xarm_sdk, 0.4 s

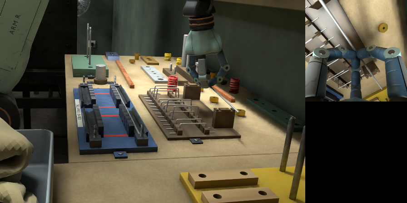R 495 81 77, 21 0 -98, 49 -87 10, 1, tips 0 -8 132, 9 5 132, -6 3 132. Base. Camera 131 -752 304, 25 92 -30, 97 -24 7
arm.set_servo_cartesian([494.9, 81.4, 76.6, 173.9, -10.7, 30.4])
arm.set_gripper_position(4)
arm.move_thumb(0.0, -7.8, 131.9)
arm.move_index(8.9, 5.2, 132.2)
arm.move_middle(-6.4, 2.8, 132.5)
base.move(0.0, 0.0, 0.0)

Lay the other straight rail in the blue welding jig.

arm.set_servo_cartesian([405.8, 81.7, 82.0, 177.7, -4.0, 30.0])
arm.set_gripper_position(0)
arm.move_thumb(0.0, -5.4, 130.1)
arm.move_index(3.9, 2.2, 129.2)
arm.move_middle(-1.4, 0.8, 128.5)
base.move(-0.2, 0.2, 0.0)
